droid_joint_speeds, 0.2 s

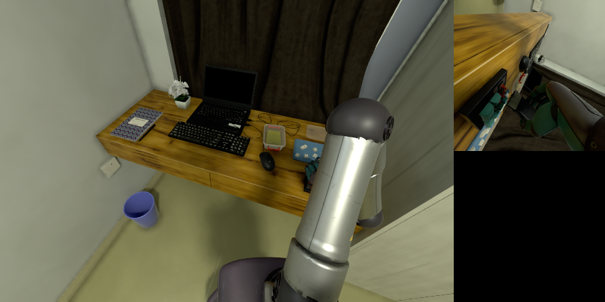R joints 20 45 -36 125 -65 -92 -55, 479 -211 92, 90 -33 -29, 34 94 -1, 36, tips 14 22 124, 20 72 125, 3 72 126, -13 69 121, -28 68 110. Torso joints 559. Base. Camera 21 154 695, 68 1 -74, 1 -100 0

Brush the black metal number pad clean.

[0.17, 0.14, -0.03, 0.34, -0.14, -0.31, -0.44, 0.79, 0.000, 0.000, 0.000, 0.000, 0.000, 0.000, 0.000, 0.000, 0.000, 0.000, 0.000, 0.000, 0.000, 0.000, 0.000, 0.000, 0.000, 0.000, 0.00]
